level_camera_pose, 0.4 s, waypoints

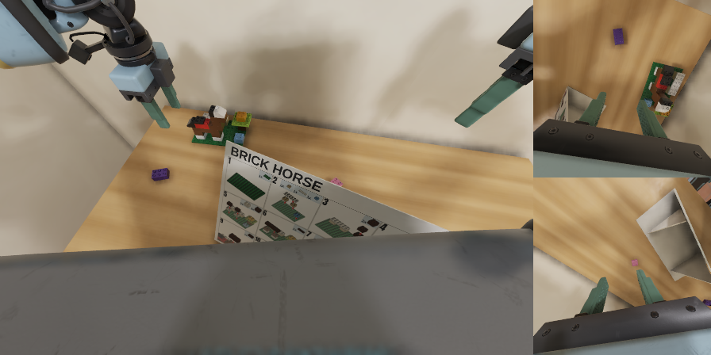R 320 197 233, 0 100 1, -78 0 -63, 51. L -222 299 341, 0 100 1, 14 -1 99, 55. Base. Head -3 60. Camera 548, 0 87 50, 100 0 0
R580549308500600501422500437051 L444575335500600501514499599055 B500500500 E500500

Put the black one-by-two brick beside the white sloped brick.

done
